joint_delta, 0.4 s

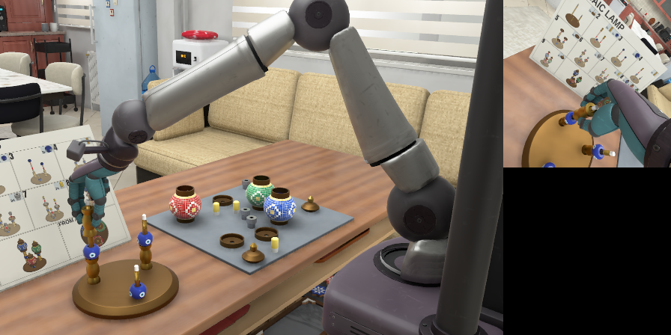R joints -16 34 20 88 -51 32 63, 597 286 158, 1 4 -100, 100 9 1, 18, tips 14 29 124, 23 63 126, 6 62 125, -10 43 56, -22 42 51. Torso joints 595. Base. Camera -220 772 566, 61 -73 -31, -76 -65 2

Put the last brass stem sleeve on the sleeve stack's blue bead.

R479519470513471468540485t500511497i499494499m500495498r500500500l501499501 B500500500
